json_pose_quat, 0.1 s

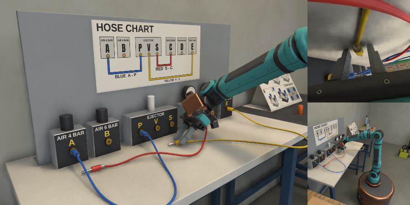R 660 55 17, 12 70 -71, -99 17 1, 32. Camera 50 640 350, 77 -59 -22, -61 -79 -2
{"arm": {"position": [0.660, 0.055, 0.017], "rotation": [0.292, -0.594, 0.708, 0.249], "gripper": 0.032}}

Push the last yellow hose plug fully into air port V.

{"arm": {"position": [0.660, 0.055, 0.016], "rotation": [0.292, -0.595, 0.707, 0.245], "gripper": 0.026}}
